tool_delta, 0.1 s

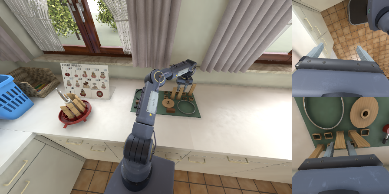R 298 553 614, 0 100 0, -99 0 11, 40. L -505 279 -106, 1 100 0, 86 -1 -51, 110. Base. Head -74 46. Camera 663, 0 72 69, 100 0 0

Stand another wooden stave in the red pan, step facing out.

R501500500500500500465 L500500500 B500500500 E500500
